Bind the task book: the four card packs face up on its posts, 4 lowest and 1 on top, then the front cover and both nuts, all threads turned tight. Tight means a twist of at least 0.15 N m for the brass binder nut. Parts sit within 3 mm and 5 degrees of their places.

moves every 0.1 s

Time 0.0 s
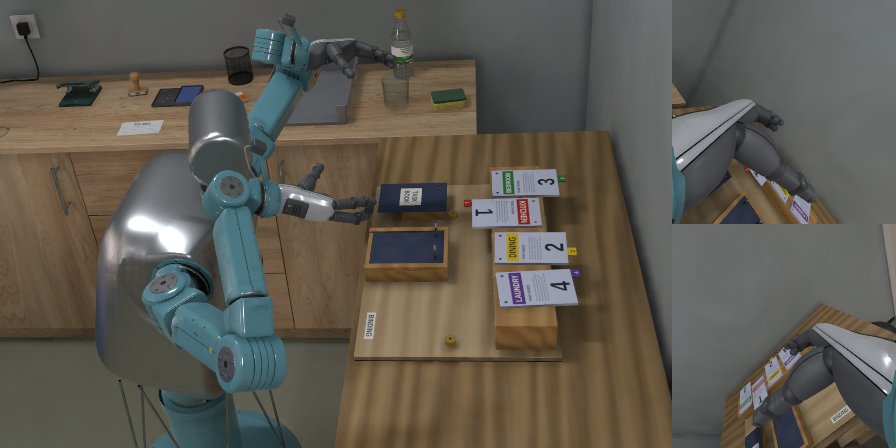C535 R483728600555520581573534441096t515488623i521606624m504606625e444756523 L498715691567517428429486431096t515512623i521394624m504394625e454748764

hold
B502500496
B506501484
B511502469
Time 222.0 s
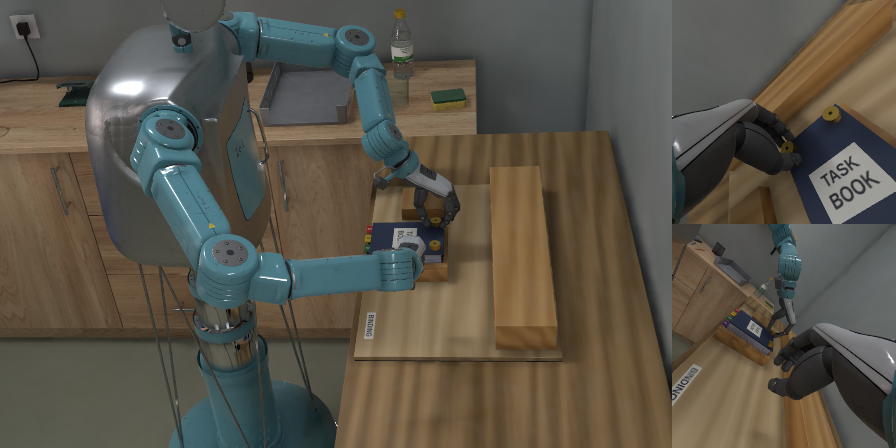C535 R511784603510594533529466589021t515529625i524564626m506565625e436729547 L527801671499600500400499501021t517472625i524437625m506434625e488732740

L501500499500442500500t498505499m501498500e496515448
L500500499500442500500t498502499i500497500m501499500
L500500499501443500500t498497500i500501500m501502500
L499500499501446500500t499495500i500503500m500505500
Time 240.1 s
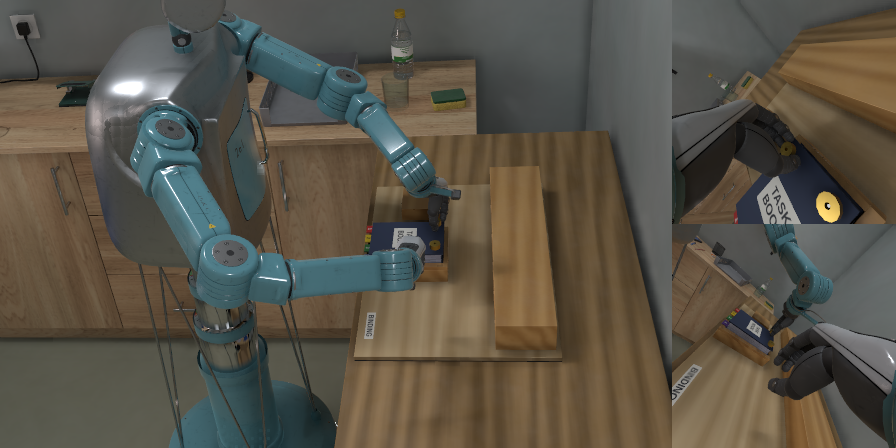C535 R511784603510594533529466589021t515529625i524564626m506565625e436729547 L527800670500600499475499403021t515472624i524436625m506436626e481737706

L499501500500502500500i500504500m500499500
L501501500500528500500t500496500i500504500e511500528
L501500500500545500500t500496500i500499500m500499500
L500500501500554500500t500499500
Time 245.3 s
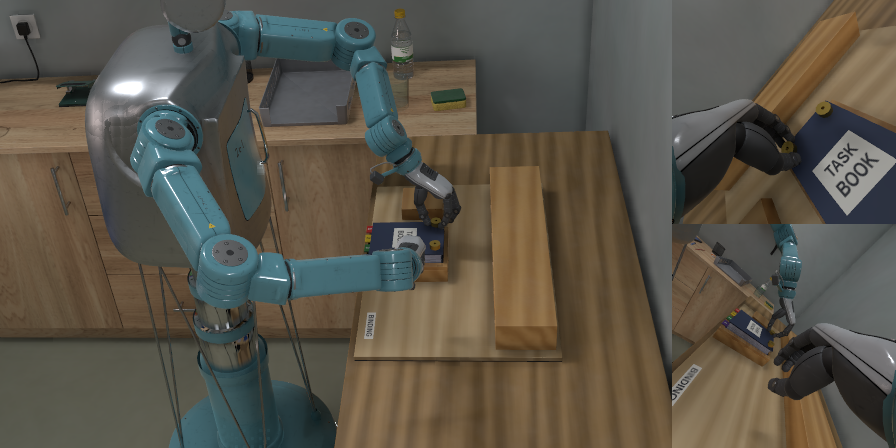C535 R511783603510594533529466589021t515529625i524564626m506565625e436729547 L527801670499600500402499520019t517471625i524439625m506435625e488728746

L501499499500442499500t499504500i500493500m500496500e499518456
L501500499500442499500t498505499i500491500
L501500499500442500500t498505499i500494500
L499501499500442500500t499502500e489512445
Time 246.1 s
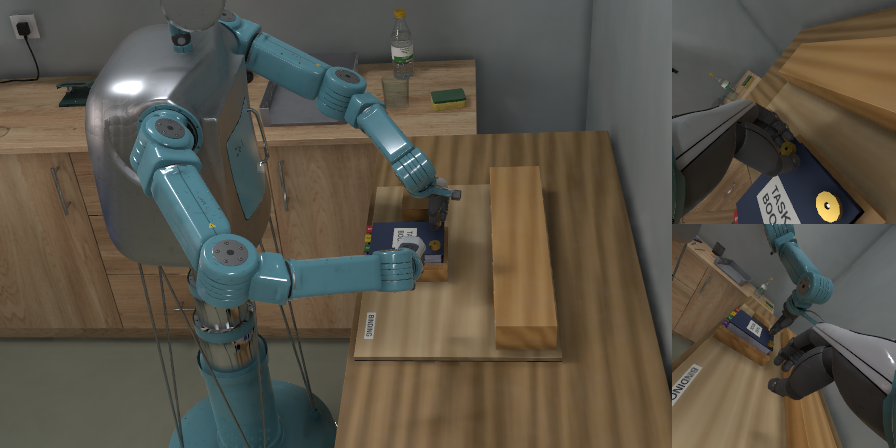C535 R511784603510594533529466589021t515529625i524564626m506565625e436729547 L527800670500600500475499403021t515471624i524435625m506435625e481737705

L500500500500504500500m501500500
L501500500500529499500t500497500i500504500e512501531
L501500500500547499500t500496500i500504500
L500501501500555500500t500501500
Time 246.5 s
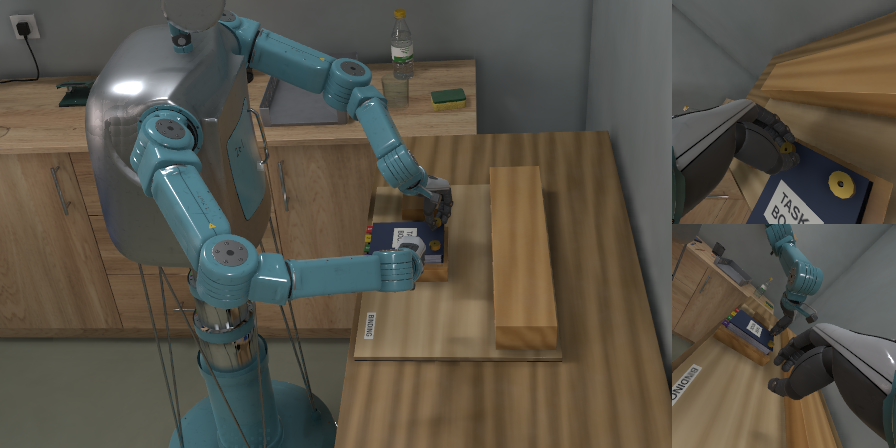C535 R511784603510594533529465589021t515529625i524564626m506565625e436729547 L527800670501600500434500425017t516469625i524439625m507435626e484737715

L500500501500557501500i500504500e513489553
L500500501501557500500i500504501
L500500501500558500500i500504500e506483551
L500500500500558501500t499498500i499500500m499501500
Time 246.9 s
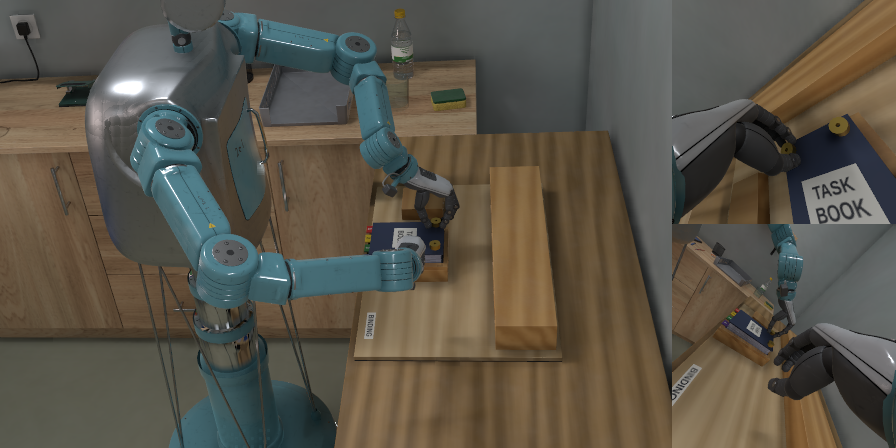C535 R511784603510594533529465589021t515529625i524564626m506565625e436729547 L527801670500600500401500487018t516471624i525442626m507435625e488732736

L500500501500558500500t500492498i498503498m499504499e501480542
L500500501500557500500t500486497i498505498m499506498
L501500501499554501500t501484495i498508497m500507497
L502499501499535500500
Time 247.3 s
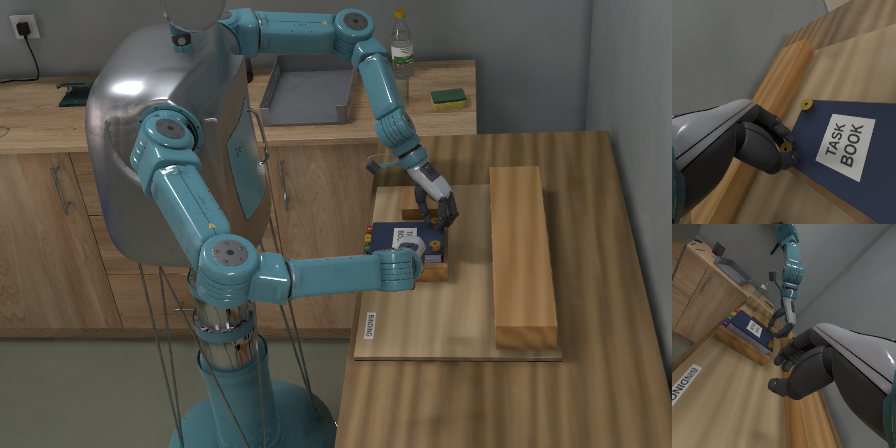C535 R511784603510594533529465589021t515529625i524564626m506565625e436729547 L526801670499600501426499568014t517468624i523441626m506438625e488724750

L503498501499514499500i499510497m500507498
Lt499486496
hold
Li498509497
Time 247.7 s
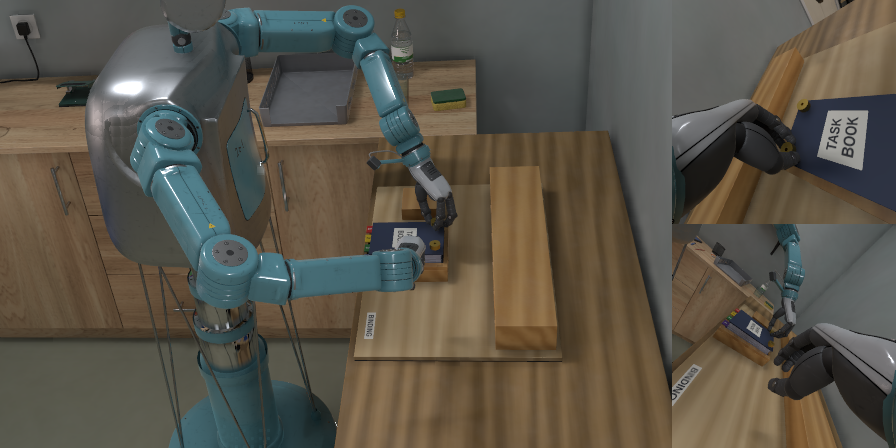C535 R511784603510594533529465589021t515529625i524564626m506565625e436729547 L526801670500600500430500572013t517468624i525442626m506438625e488722751

L503499500500498500500t499491498i499504499m500503499
L503499500500493500500t500499500i499500500m500500499
L502499500500481500500t500501500i500499500m500499500e499508497
L502500500500462500500i500498500m500498500
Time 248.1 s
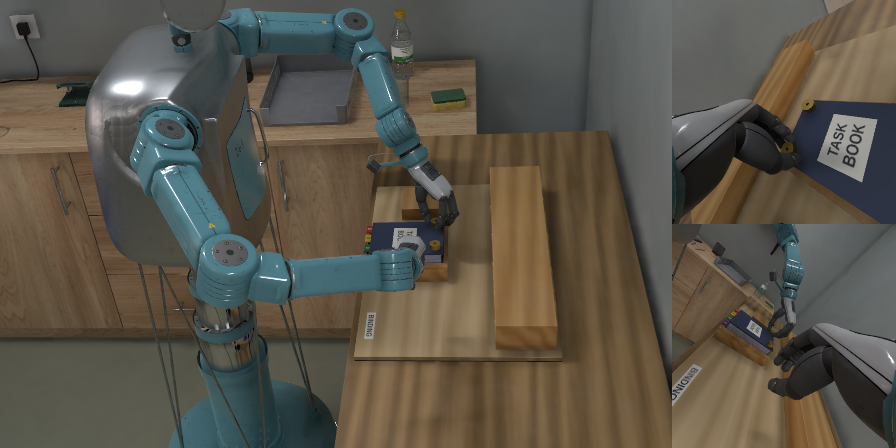C535 R511783603510594533529466589021t515529625i524564626m506565625e436729547 L526801670500600500418499557017t517471625i524441626m506437625e488724750

L501500500500448500500t500501499i500498499m500498500e500520477
L501500500500443499500t501501499i500497500m500497500
L501499500500442499500t500505499i500490499m500495500e499517457
L501500499500442499500t499506500i499491500
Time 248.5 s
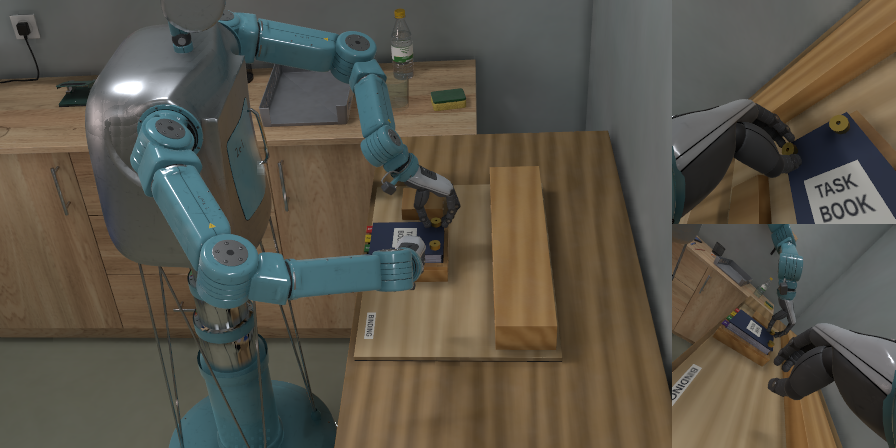C535 R511783603510594533529466589021t515529625i524564626m506565625e436729547 L527800670500600499400500490022t517473624i525437626m506434625e488732738

L500500499500442500500t498504500i499494500
L499501499501442500500t499500500e490512445
L499500500501444500500t499494500i500505500m500505500
L499500499500448500500m500505500
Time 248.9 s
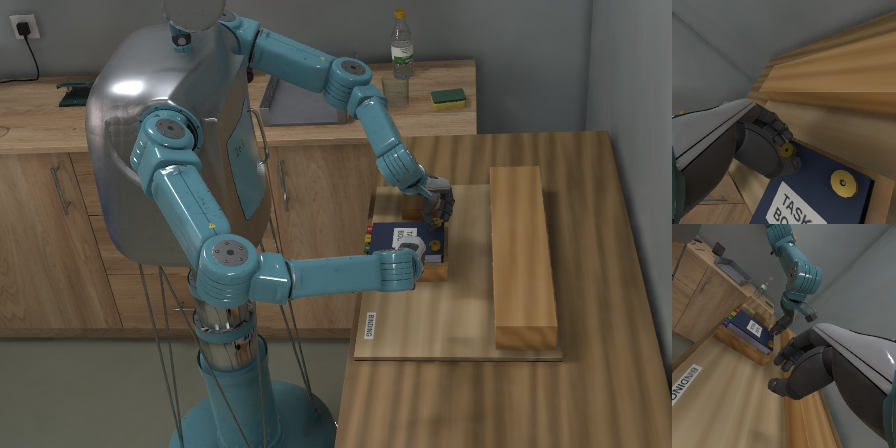C535 R511784603510594533529466589021t515529625i524564626m506565625e436729547 L527800670500600500447500415026t515474624i524433626m506434625e484737716

L499500500500455501500i500506500
L498501500t500496500i500505500m500505500
L499501500501501500500t500497500i500505500m500499500
L501500500500527499500t500497500i500501500m500499500e511501529
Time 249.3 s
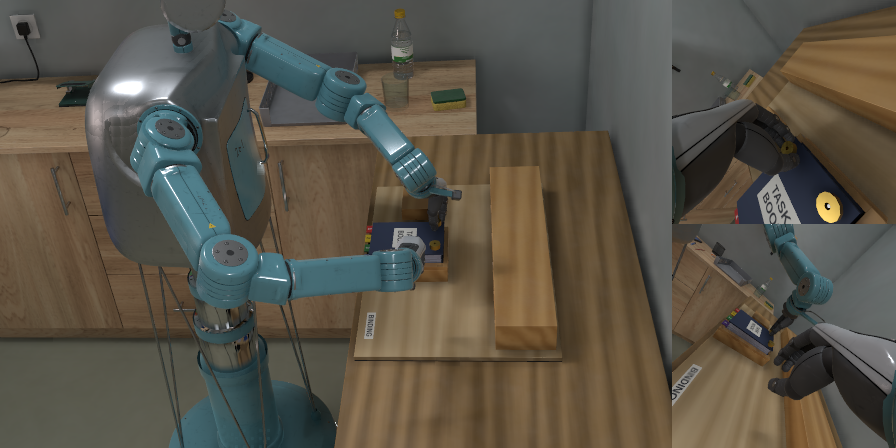C535 R511784603510594533529465589021t515529625i524564626m506565625e436729547 L527800670500600500468500405018t515470624i524438626m506436626e481737705

L501500500500545499500t500499499i500502499m500502499
L500500501500555500500t500494498i499505498m500507498
L500501501500557501500t501487496i499507498m500509497e513490554
L500500500500557500500t501485496i499507498
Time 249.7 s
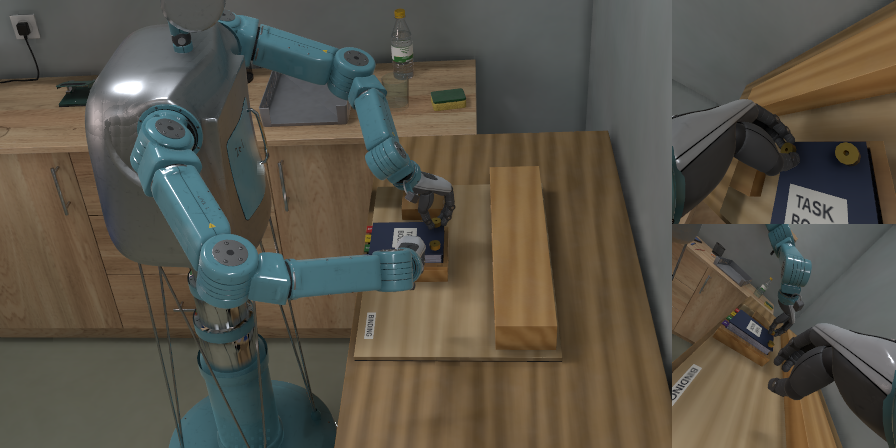C535 R511784603510594533529465589021t515529625i524564626m506565625e436729547 L527801670500600500416500446015t516469624i524441625m506438625e486736725

L500500500500558500500e507483551
L500500501500558500500m499506498
L501500501500557501500t499486496e501481543
L501500501500556501500
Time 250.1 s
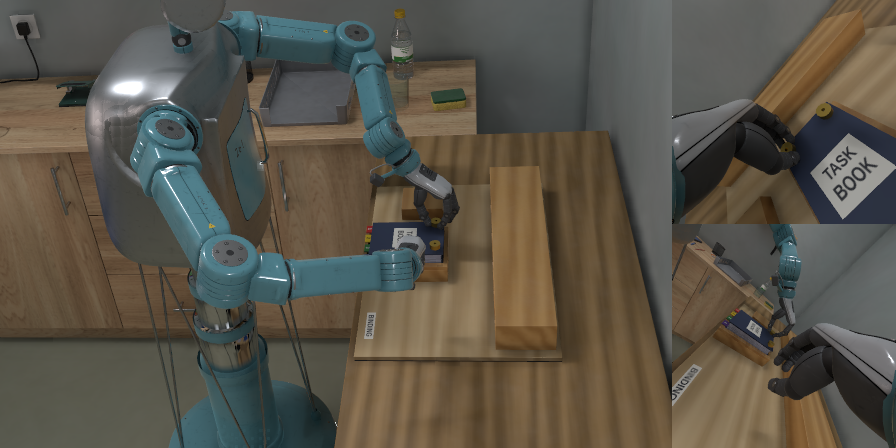C535 R511784603510594533529465589021t515529625i524564626m506565625e436729547 L526801670500600501407499536013t517468624i524441625m506438625e488729745

L501500501499554500500t499488496i499505498e501476523
L503499501499534500500t500495498i500502499m500502499
L503499501499506500500t500501500i500499500m501500500
L503500500500477500500t500501500i500499500m500499500
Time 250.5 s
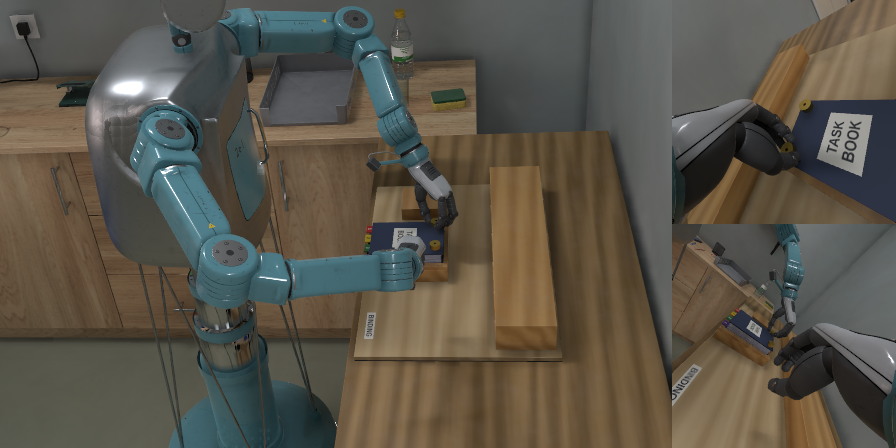C535 R511784603510594533529465589021t515529625i524564626m506565625e436729547 L526801670500600500423500564016t518469624i524440625m506438625e488723750

L502500500500456500500t499502500i500498500m500498500
L502500500500445500500t499502500i500498500m500497500e499522473
L501500499500442499500t500504500i500495500m500495500
L501500499500441499500t499505500i499492500e499516453
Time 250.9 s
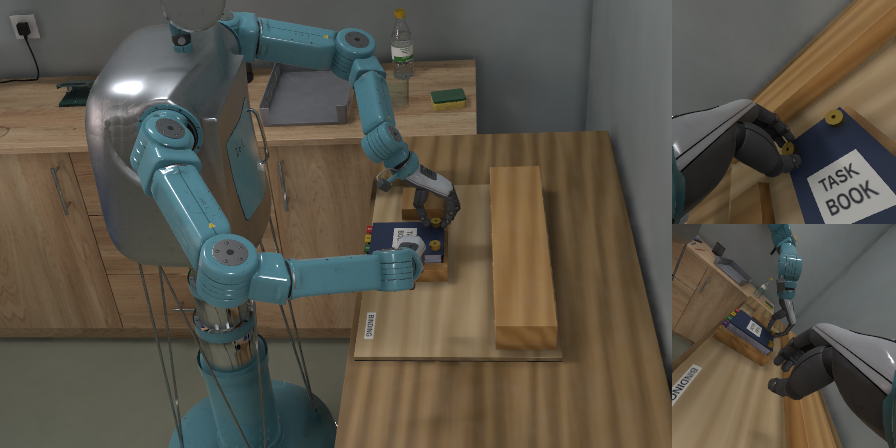C535 R511784603510594533529466589021t515529625i524564626m506565625e436729547 L527801670500600499400500493023t517473624i524437625m506434625e488732741

L501500499500441500500t499504500i500494500
L501499499501442500500t499502500
L499500500501442500500t499498500i500500501m500502500e489510445
L499500500501445500500t499494500i500503500m500505500
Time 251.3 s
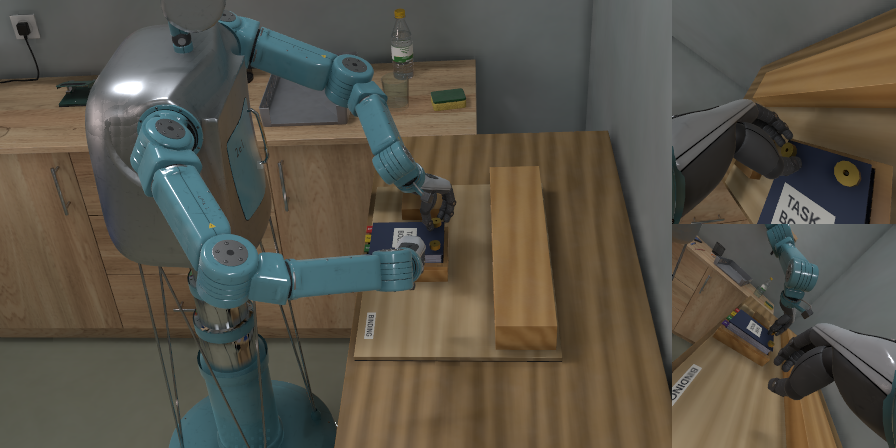C535 R511784603510594533529466589021t515529625i524564626m506565625e436729547 L527800670500600499438500421028t516475624i524432625m506433625e485737720

L500500499500449500500t499495500i500504500
L499500499500463500500t500495500i500505500m500505500
L498501500501486500500t500496500i500504500m500501500
L500500500500512500500i500504500
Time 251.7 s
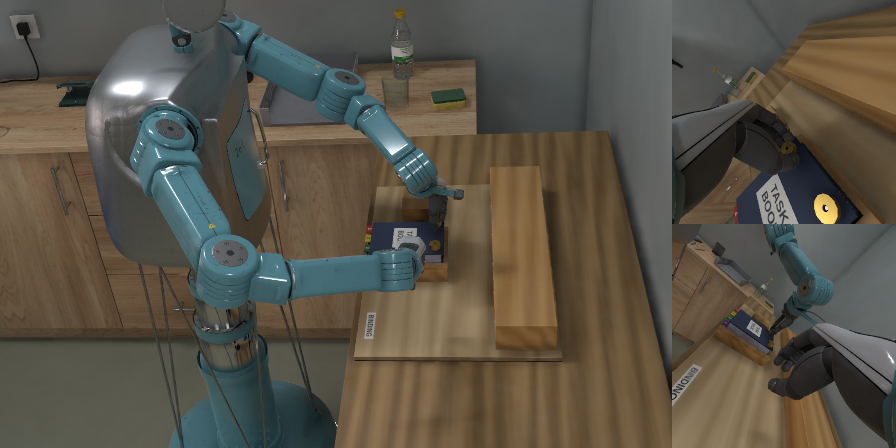C535 R511784603510594533529465589021t515529625i524564626m506565625e436729547 L527800670500600500473500404018t515469624i524437625m506436626e480737704

L501500500500536500500t500501500i500505500e513501538
L501500500500550499500t500499500i500501500m500503499
L499500500500556500500t500492498i499502499m500506498
L499500501500557500500t501486496i499504498m500508497e512489554
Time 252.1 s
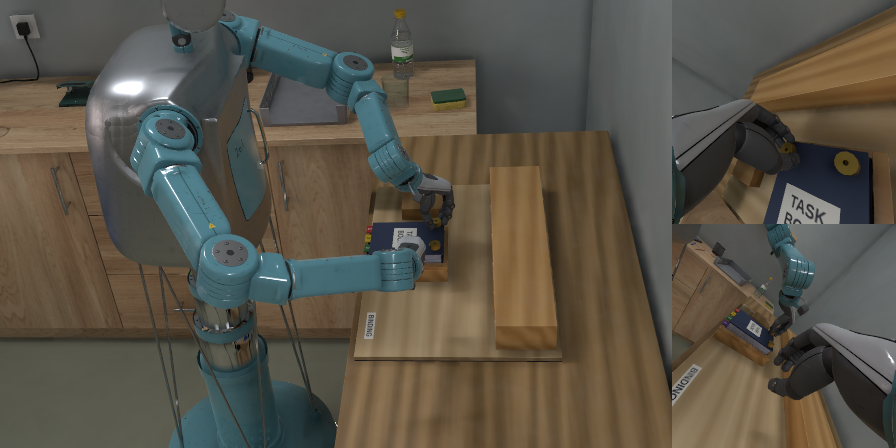C535 R511784603510594533529465589021t515529625i524564626m506565625e436729547 L527800670500600500417500445016t516469624i524439625m506438625e486737722

L500500501500557500500t501484495i499505498
L500500501500557500500t500485495i499506498m500508497e505482550
L501500501500558501500
L501500501500558501500t498486495
